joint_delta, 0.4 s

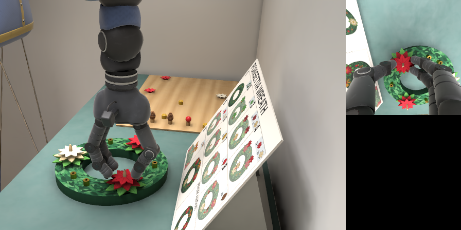R joints 108 68 -125 108 -71 0 -42, 646 -530 74, 0 0 -100, -99 17 0, 34, tips 0 -29 177, 15 28 178, -15 28 178. Torso joints 759. Base. Camera 798 -1172 476, -7 92 -40, 99 10 3

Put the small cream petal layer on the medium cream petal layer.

R528496525515456522519501t500500500i500501500m500500500
